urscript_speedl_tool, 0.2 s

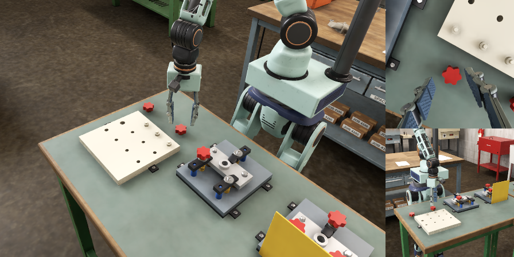R 7 609 771, 0 100 0, -100 0 7, 56. Base. Camera 1543, 4 65 76, 100 -7 0

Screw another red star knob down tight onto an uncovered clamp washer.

speedl(in_tool([-0.031, 0.012, 0.042, 0.01, 0.00, -0.18]), a=5)
rq_move(151)
set_base([0.000, 0.000, 0.00])
